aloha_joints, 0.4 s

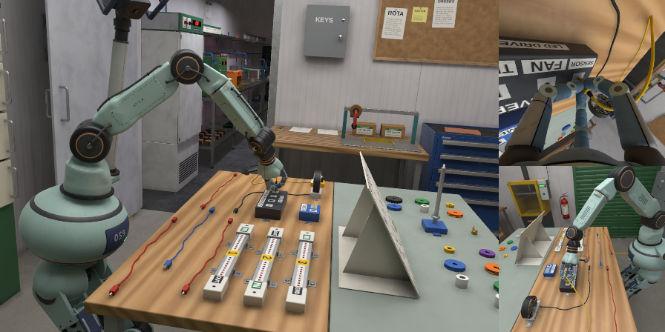R joints -25 37 94 58 30 -101, 503 378 68, 13 59 -80, 19 78 60, 4, tips 0 -6 144, 11 5 145, -11 5 145. Torso joints 276. Base. Camera 754 -1245 561, -21 95 -25, 97 23 5
[-0.440, 0.651, 1.644, 1.012, 0.531, -1.758, 0.03, 0.000, -0.006, 0.144, 0.011, 0.005, 0.145, -0.011, 0.005, 0.145, 0.276, 0.000, 0.000, 0.000]

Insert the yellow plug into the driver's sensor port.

[-0.441, 0.674, 1.641, 1.039, 0.520, -1.789, 0.07, 0.000, 0.009, 0.134, -0.013, -0.007, 0.128, 0.013, -0.007, 0.128, 0.276, 0.000, 0.000, 0.000]
